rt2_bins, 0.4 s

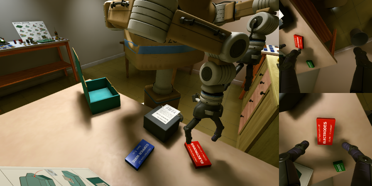R 431 -108 87, 17 -5 -98, 27 96 0, 78, tips 0 -47 146, 0 47 147. L 349 120 201, 17 -21 -96, 4 98 -21, 126, tips 0 75 146, 0 -74 147. Base. Camera 613 -430 465, -77 34 -54, 39 92 2

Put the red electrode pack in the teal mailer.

0 130 128 112 128 128 128 111 128 131 128 128 123 128 128 128 128 128 128 128 0 128 128 128 128 128 128 128 128 128
